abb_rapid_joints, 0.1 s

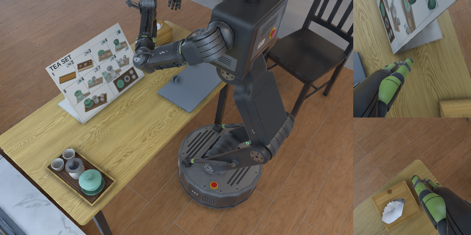R joints 54 27 -30 69 51 -98 94, 599 -210 212, -3 73 -68, 29 -64 -71, 29, tips 56 104 74, 27 143 97, 5 153 102, -18 145 97, -39 122 87. L joints 53 12 -54 85 48 -97 163, 532 -11 185, 29 -68 -67, 17 -66 74, 29, tips 56 -104 75, 27 -143 97, 4 -153 102, -18 -145 97, -39 -120 88. Torso joints 450. Base. Camera -389 954 1158, 38 -49 -78, -78 -62 1
T_ROB_R: MoveAbsJ [54.1,26.6,-30.4,68.7,51.1,-98.0,94.2], vmax, fine, tool0;
T_ROB_R: g_MoveTo 29.2;
T_ROB_R: Set_thumb [55.7,104.0,74.0];
T_ROB_R: Set_index [26.6,143.5,97.0];
T_ROB_R: Set_middle [4.5,152.9,102.2];
T_ROB_R: Set_ring [-17.8,144.9,97.3];
T_ROB_R: Set_little [-39.5,121.5,87.2];
T_ROB_L: MoveAbsJ [53.4,11.8,-53.7,85.0,48.1,-97.4,162.9], vmax, fine, tool0;
T_ROB_L: g_MoveTo 29.4;
T_ROB_L: Set_thumb [55.8,-103.8,74.6];
T_ROB_L: Set_index [26.6,-143.4,97.2];
T_ROB_L: Set_middle [4.4,-153.1,101.7];
T_ROB_L: Set_ring [-17.6,-144.8,97.5];
T_ROB_L: Set_little [-39.4,-120.4,88.4];
Set_torso [450.4];
Set_base [0.0,0.0,0.0];

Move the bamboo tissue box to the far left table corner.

T_ROB_R: MoveAbsJ [46.1,30.0,-25.7,78.0,52.5,-91.6,96.3], vmax, fine, tool0;
T_ROB_R: g_MoveTo 29.4;
T_ROB_R: Set_thumb [56.4,103.5,74.4];
T_ROB_R: Set_index [26.9,143.4,97.2];
T_ROB_R: Set_middle [4.5,153.1,102.0];
T_ROB_R: Set_ring [-18.1,144.8,97.5];
T_ROB_R: Set_little [-39.9,123.5,84.5];
T_ROB_L: MoveAbsJ [52.0,12.7,-54.4,86.7,45.8,-90.3,157.6], vmax, fine, tool0;
T_ROB_L: g_MoveTo 30.1;
T_ROB_L: Set_thumb [55.7,-104.1,74.7];
T_ROB_L: Set_index [26.7,-143.5,97.1];
T_ROB_L: Set_middle [4.3,-153.2,101.6];
T_ROB_L: Set_little [-40.0,-122.4,84.8];
Set_base [-0.2,0.1,0.0];
